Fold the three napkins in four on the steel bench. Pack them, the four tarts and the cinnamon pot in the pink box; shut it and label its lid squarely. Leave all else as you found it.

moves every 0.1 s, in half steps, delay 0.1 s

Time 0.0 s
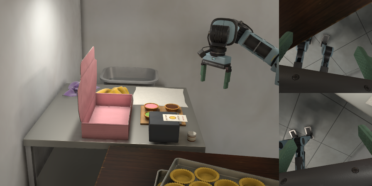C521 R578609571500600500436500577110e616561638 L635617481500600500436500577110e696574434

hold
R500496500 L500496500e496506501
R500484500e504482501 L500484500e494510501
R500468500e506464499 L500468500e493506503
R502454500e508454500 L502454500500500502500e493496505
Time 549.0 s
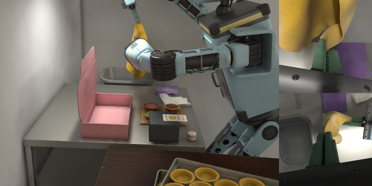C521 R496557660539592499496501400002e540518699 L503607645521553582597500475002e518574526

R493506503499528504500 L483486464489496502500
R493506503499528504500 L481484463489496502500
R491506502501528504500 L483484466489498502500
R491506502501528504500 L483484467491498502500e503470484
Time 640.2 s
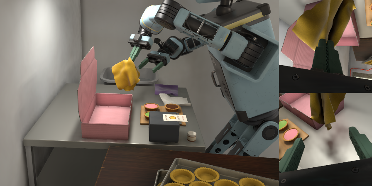C521 R508610630440538430424500565080e570603739 L488595614458573446579500439002e525535569

L500500500500500500500
hold
hold
hold
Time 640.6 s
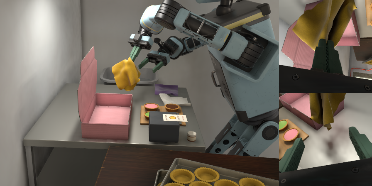C521 R508610630440538430424500565080e571603739 L488595614458573446579500439002e525535569

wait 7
R495498497500506498506 L498500502
R489496494501512496512 L493500503
R484494490503518497500 L489500504
R481490492505522495506 L487500505
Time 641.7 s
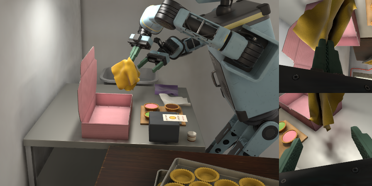C521 R507610630437539433427501568092e569605737 L487595614458573446579500439002e525535570

R480490489506524493500 L485500505
R478490489504526493506 L485500505e496514501
R478494487504526493500 L485500505e493520505
R480494487506526493506 L485500505e495518505
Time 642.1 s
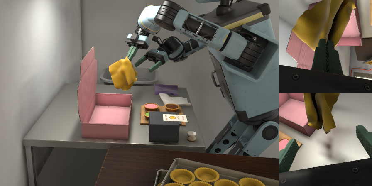C521 R502608628429544446440501580104e560612727 L484595615458573446579500439002e525537571

R484496488506526493500 L487502505e495518503
R486496489505524495500 L489500504e495516505
R486498489506522499500 L493498503
R488500489509520504500 L495500503
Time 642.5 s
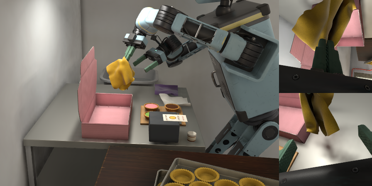C521 R498607625421550464458500591110e549616711 L481595616458573446579500439002e524541572

R490500488511520506500
R492498488510522508500
R492500488510522508500
R494500489509520506500
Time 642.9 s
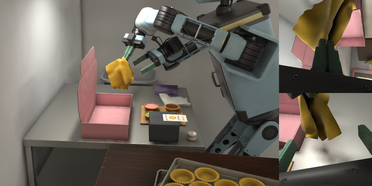C521 R496607623415548478471492595110e545617702 L481595617458573446579500439002e524542572

R494500489509518506500
R492498490507516506500
R492500492505510503500
R493502494503506503500
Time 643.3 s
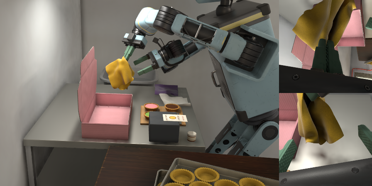C521 R494607620411545493485485598110e541618692 L481595617458573446579500439002e524541572

R491502496
R486504497e494492499
R482506498
R480510500500500500500
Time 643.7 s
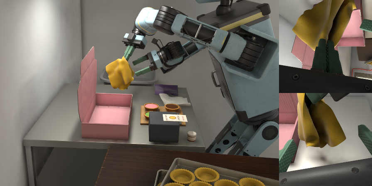C521 R492607619410544496488483598110e539617691 L481595617458573446579500439002e524542572

R478512499
R478512499
R477510501
R480510500
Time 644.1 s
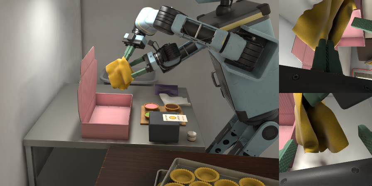C521 R487610619410544497488483598110e540617691 L481595617458573446579500439002e524541572

R485508501
R490506500
hold
hold
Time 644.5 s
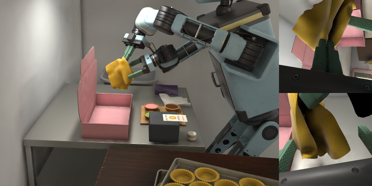C521 R484611619410544497488483598110e540617692 L481595617458573446579500439002e524541572

R500500500
hold
R500500500500500500495
R500500500502504500500
R500502498504506501492
R501502496504508501500
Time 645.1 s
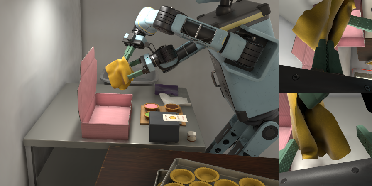C521 R484611619410544498489482598105e540617691 L481595617458573446579500439002e524541572

R501502496503510503496
R501502496505512503500
R501502496505510503494
R501500496504508501500
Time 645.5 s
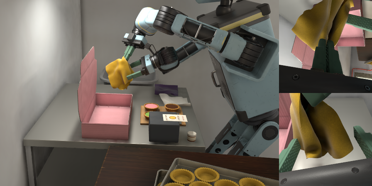C521 R484612618409542506496479598096e539617687 L481595617458573446579500439002e524542572

R500502500502506500500
hold
hold
R500500498500500500492
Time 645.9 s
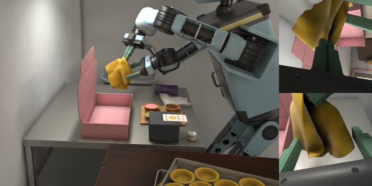C521 R484612618409541510501477597090e538617684 L481595617458573446579500439002e524541572

hold
R500500500
hold
R500500500500500500490
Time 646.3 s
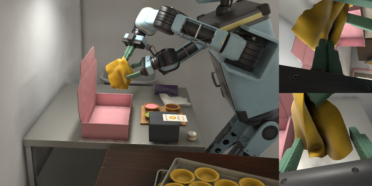C521 R484612618409541510501477597082e538617684 L481595617458573446579500439002e524541572

R500500500
hold
hold
R500500500500500500490
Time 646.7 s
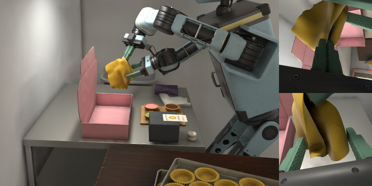C521 R484612618409541510501477597072e538617684 L481595617458573446579500439002e524541572

R500500500500500500490
R500500500500500500503
hold
R500500500500500500490
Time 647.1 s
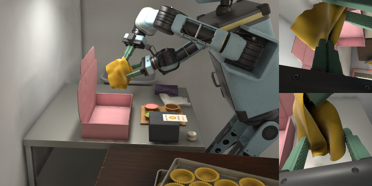C521 R484612618409541510501477597063e538617684 L481595617458573446579500439002e524541572

R500500500500500500490
hold
hold
R500500500500500500490
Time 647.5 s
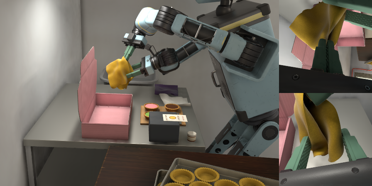C521 R484612618409541510501477597055e538617684 L481595617458573446579500439002e524541572

R500500500500500500490
hold
R500500500500500500503
R500500500500500500492
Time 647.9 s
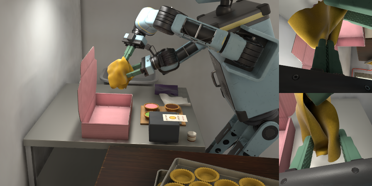C521 R484612618409541510501477597045e538617684 L481595617458573446579500439002e524541572

hold
hold
hold
R500500500500500500490
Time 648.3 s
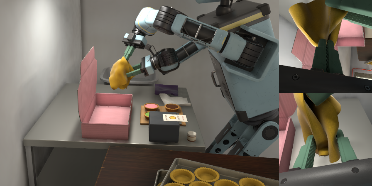C521 R484612618409541510501477597037e538617684 L481595617458573446579500439002e524541572

R500500500500500500490
R500500500500500500504
hold
hold
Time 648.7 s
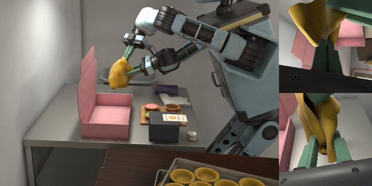C521 R484612618409541510501477597027e538617684 L481595617458573446579500439002e524541572

hold
hold
hold
hold
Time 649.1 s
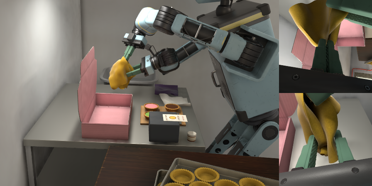C521 R484612618409541510501477597031e538617684 L481595617458573446579500439002e524541572

hold
hold
hold
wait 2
R498500500500500500497
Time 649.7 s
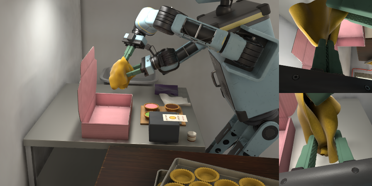C521 R484612618409541510501477597031e538617684 L481595617458573446579500439002e524541572

R496502501500500500504
R494502501
R494504501500500500497
hold
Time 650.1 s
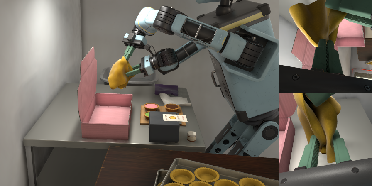C521 R483613618409541510501477597022e538617684 L481595617458573446579500439002e524541572

R498502502
R498502502500500500497
Re497494503
hold
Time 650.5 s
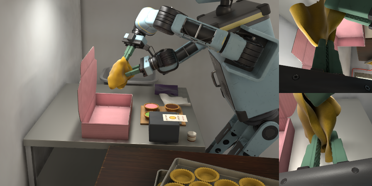C521 R482613618409541510501477597019e538617684 L481595617458573446579500439002e524541572

hold
hold
R500500500500500500495
L500500500
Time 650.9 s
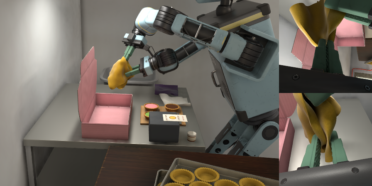C521 R482613618409541510501477597014e538617685 L481595617458573446579500439002e524541572

hold
hold
R500500500500500500496
hold
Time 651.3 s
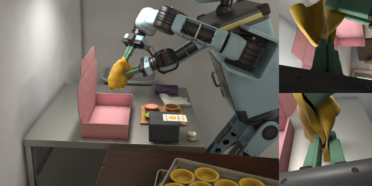C521 R482613618409541510501477597010e538617685 L481595617458573446579500439002e524541572

hold
hold
R500500500500500500497
hold
